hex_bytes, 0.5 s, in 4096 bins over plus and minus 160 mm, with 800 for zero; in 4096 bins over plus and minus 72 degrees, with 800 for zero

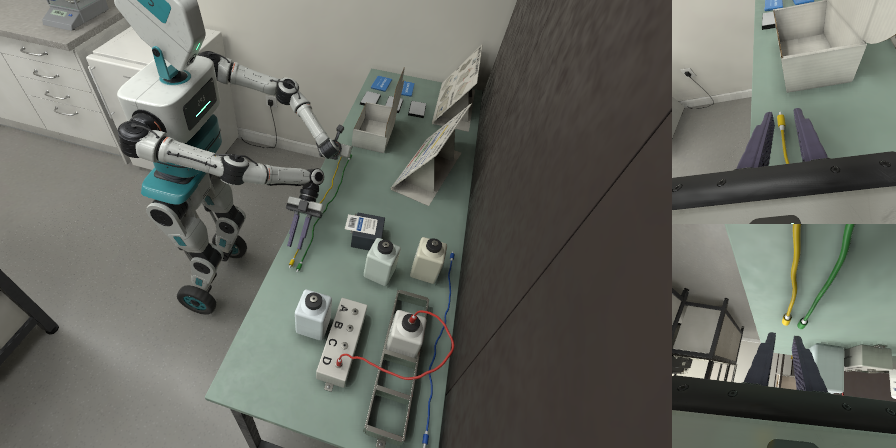R -92 1153 885, -23 57 -79, 96 0 -28, 26. L 87 1137 1427, 26 58 77, 95 0 -32, 31. Base. Camera 1217, 4 76 65, 100 -5 0

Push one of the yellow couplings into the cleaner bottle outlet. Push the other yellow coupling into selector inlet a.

808802803800800800CB87767A088C8398157DDC18800800800
